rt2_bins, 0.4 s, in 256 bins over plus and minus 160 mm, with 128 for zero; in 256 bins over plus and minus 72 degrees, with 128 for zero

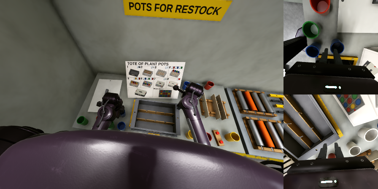R 428 -216 118, 1 1 -100, 86 -50 0, 25. L 331 190 98, 0 0 -100, 100 -1 0, 18. Base. Camera 120 9 752, 50 7 -86, 13 -99 0

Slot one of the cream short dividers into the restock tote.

0 151 56 129 128 128 84 198 128 128 128 128 128 128 213 128 128 128
